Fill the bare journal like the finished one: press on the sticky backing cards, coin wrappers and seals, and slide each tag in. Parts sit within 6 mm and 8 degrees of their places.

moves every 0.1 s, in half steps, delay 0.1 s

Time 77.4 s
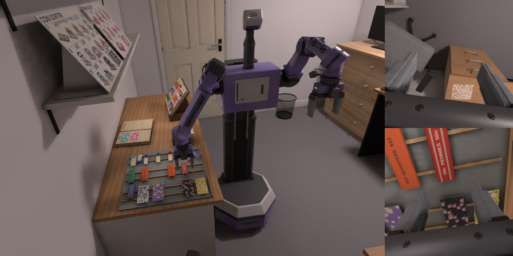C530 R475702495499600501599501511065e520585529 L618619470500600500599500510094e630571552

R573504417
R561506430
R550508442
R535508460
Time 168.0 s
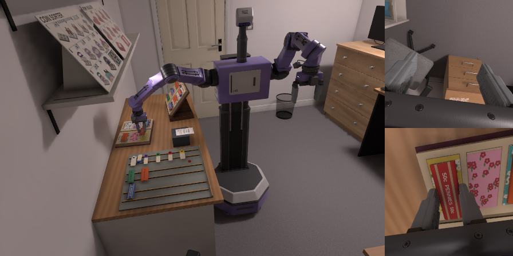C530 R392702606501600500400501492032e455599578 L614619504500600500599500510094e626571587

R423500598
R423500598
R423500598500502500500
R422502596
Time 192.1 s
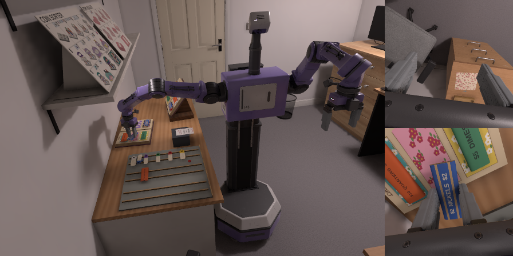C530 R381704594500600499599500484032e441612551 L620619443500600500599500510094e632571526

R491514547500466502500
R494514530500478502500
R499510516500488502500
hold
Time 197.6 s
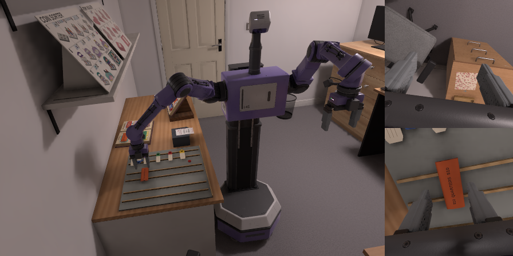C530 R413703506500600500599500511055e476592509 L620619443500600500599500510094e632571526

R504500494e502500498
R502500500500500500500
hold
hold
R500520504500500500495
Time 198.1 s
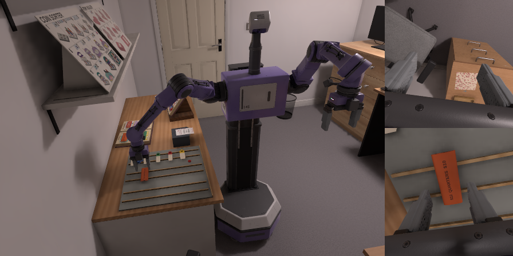C530 R414704505500600500599500512055e476592509 L620619443500600500599500510094e632571526

R498538506
R498548506
R498542502
R500532500
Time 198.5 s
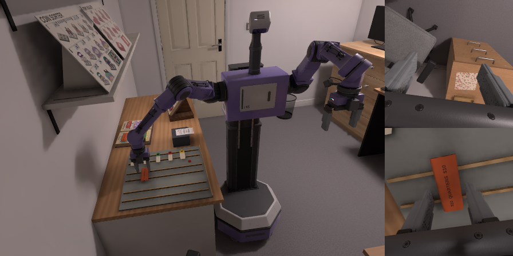C530 R414710506500600500599500512050e473596509 L620619443500600500599500510094e632571526

R502522500
R502512500
hold
hold
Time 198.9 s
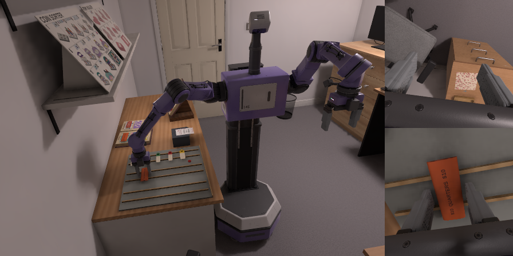C530 R414714506500600500599500512050e472598508 L620619443500600500599500510094e632571526

hold
R500500500500500500486
hold
hold
hold
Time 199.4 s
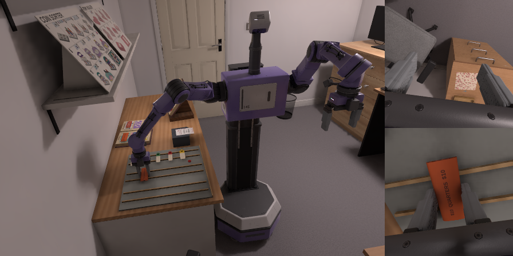C530 R414714506500600500599500512038e472598508 L620619443500600500599500510094e632571526

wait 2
R500486500
R498470504
R495454518
R489446539
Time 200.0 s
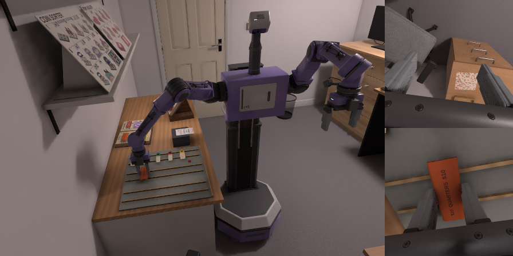C530 R414710506500600500599500512038e473595509 L620619443500600500599500510094e632571526

R479450570500502500500e496468524
R471462594e480476531
R466480611500504500500e467486538
R462492617500504500500e457494543
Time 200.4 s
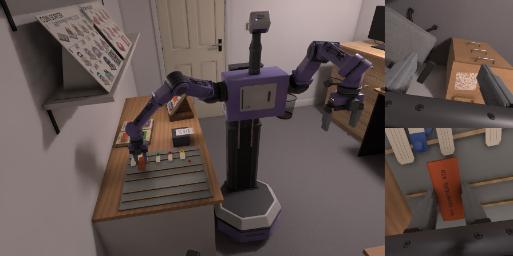C530 R409702521500600499599500511038e470590515 L620619443500600500599500510094e632571526

R462500619
R462500619502504500500
R462500617
R462500617500504500500
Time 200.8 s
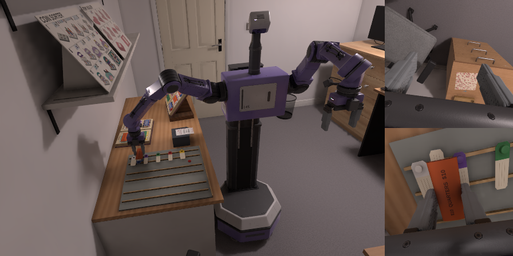C530 R402702543500600500600500508038e461591524 L620619443500600500599500510094e632571526

R462500619500504502500e455520549
R464502617500504502500e457526547
R466504611
R469506598500504500500
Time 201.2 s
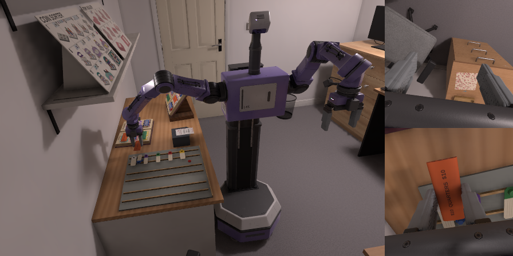C530 R395702565500600499600500506038e453595533 L620619443500600500599500510094e632571526

R474508584
R479510568
R483510549502502502500
R488510533
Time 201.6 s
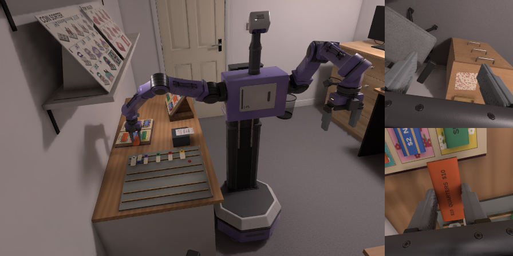C530 R391704578500600499600500504038e447600541 L620619443500600500599500510094e632571526

R495506516
R498504506500500500500
hold
hold
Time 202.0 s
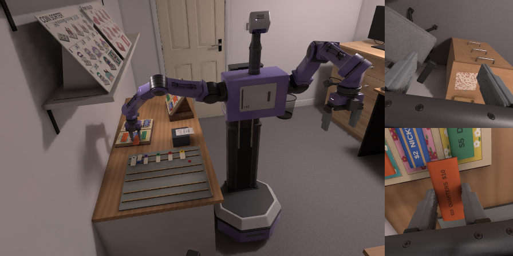C530 R390705580500600500600500504038e446602542 L620619443500600500599500510094e632571526

hold
B496500502
B485500509
B469499519
B455499528
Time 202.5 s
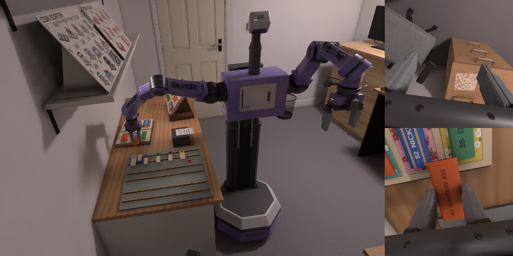C530 R390705580500600501600500506038e447601545 L622620447500600501599500512094e633572534

R502498508 L503490516 B447499531
B445498532
B449498531
B459499524
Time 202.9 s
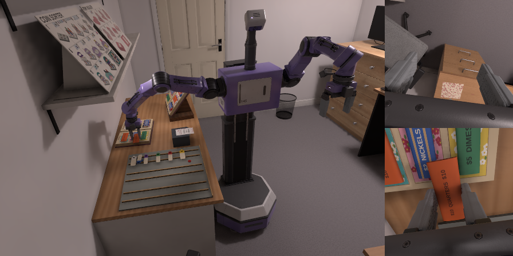C530 R388705586500600500599500515038e448601555 L632618477500600500598500521094e635571563

B474500513
R498500496 L499506492 B488500505
B489500497
B477500488
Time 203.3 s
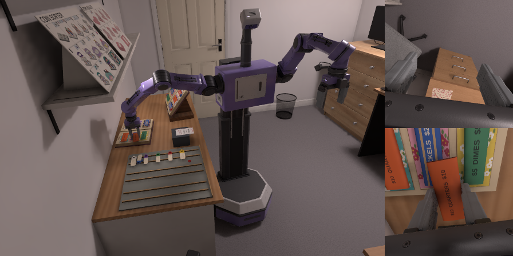C530 R386705590500600500598500518038e448601561 L634619488500600500597500524094e634571572

B461501479
B449501473
R497502518 L493486520 B444501472
B447501474
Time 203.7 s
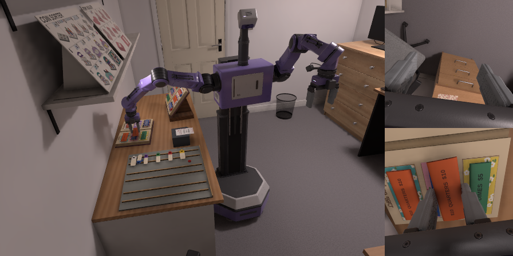C530 R381705617500600500599500512038e440601588 L622619501500600500598500518094e626571586

B455501477
B469500485
L506506490 B485500494
R502498494
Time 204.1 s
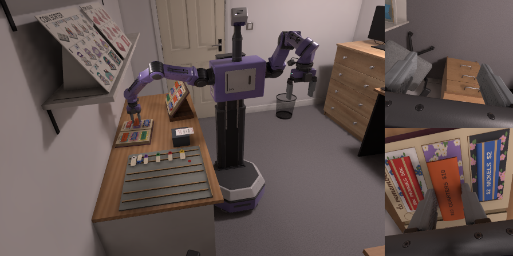C530 R377705645500600499600500507038e435601608 L611619515500600500599500513094e621572597

hold
hold
hold
hold
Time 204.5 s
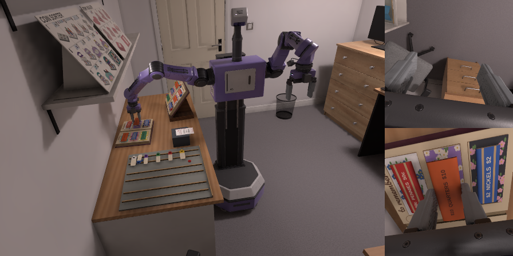C530 R378705644500600500600500507038e435601608 L611620513500600500599500513094e621572597

hold
hold
hold
R502512504
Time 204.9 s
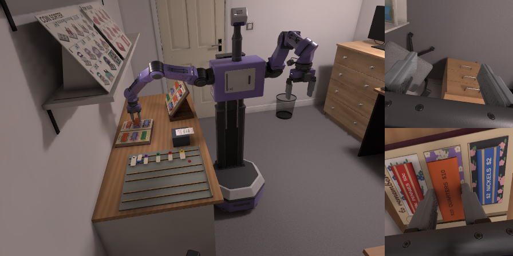C530 R378705645500600500600500507038e435601608 L611619514500600500599500513094e621571597

R502524510
R500530508
R500526504
R500520500
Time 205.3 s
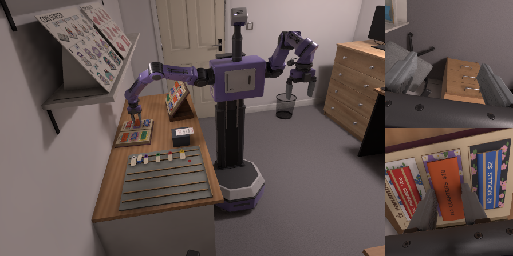C530 R378709646500600500600500506038e434604609 L611619514500600500599500513094e621572597

R500514500
R500508500
R500506500
hold
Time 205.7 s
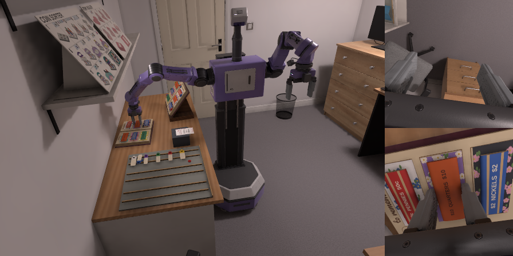C530 R378711646500600500600500507038e433605610 L612619514500600500599500513094e621571597

hold
hold
R498502500
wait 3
R500500500
hold
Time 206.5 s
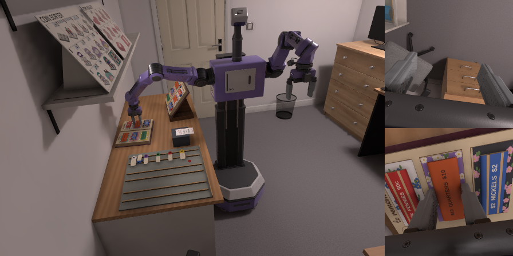C530 R378711646500600500600500507038e433605610 L612619514500600500599500513094e621572597

hold
hold
R500500500500500500506
hold
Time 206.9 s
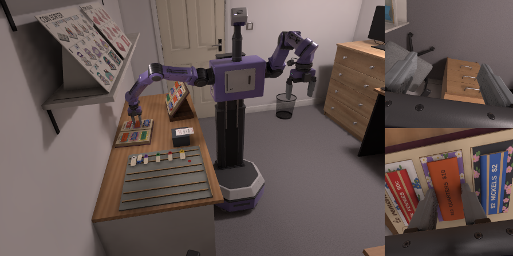C530 R378711646500600500600500507044e433605610 L611619514500600500599500513094e621572597

hold
hold
R500498500
R500488500
R504474496500502500489
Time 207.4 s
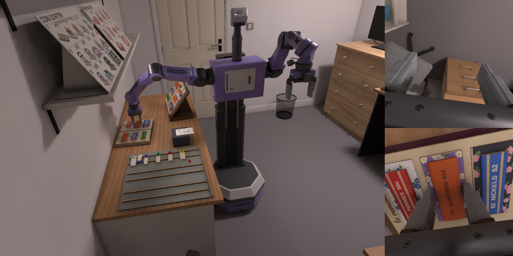C530 R378711646500600500600500507044e433605609 L611619514500600500599500513094e621572597

R513460477
R524456453500500500500
R539462422
R550476400
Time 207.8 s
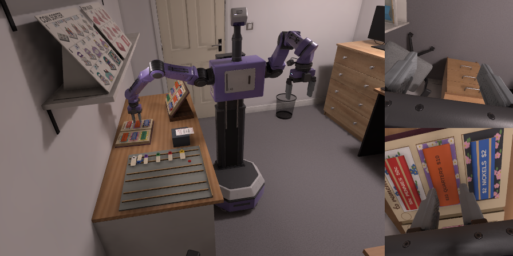C530 R381704638500600500600500506033e438597604 L611619514500600500599500513094e621571597

R557488387500498500500
R559496385e555464441
R561498387e557472441
R563500387500498498500
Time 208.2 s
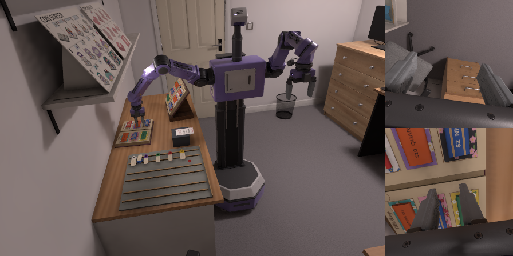C530 R392702618499600500600501507033e449590593 L611619514500600500599500513094e621571597

R565500387
R567500389
R567500391e564484455
R569500391e566488455
